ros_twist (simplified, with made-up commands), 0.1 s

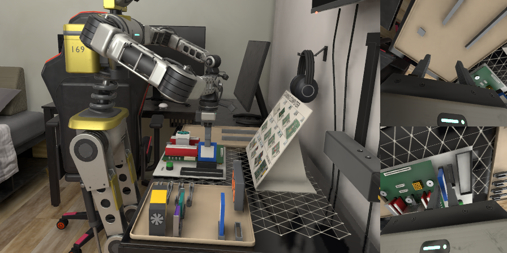R 377 -64 864, 0 0 -100, -2 -100 0, 17. L 381 392 911, 0 0 -100, 47 -88 0, 62. Base. Camera 392 -1267 1228, -6 97 -25, 100 7 2

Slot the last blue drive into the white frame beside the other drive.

right_twist: {linear: {x: 0.001, y: -0.030, z: 0.175}, angular: {x: 0.00, y: 0.00, z: -0.18}}
right_gripper: {position: 0.017}
left_twist: {linear: {x: 0.000, y: 0.000, z: 0.000}, angular: {x: 0.00, y: 0.00, z: 0.00}}
left_gripper: {position: 0.062}
cmd_vel: {linear: {x: 0.000, y: 0.000}, angular: {z: 0.00}}
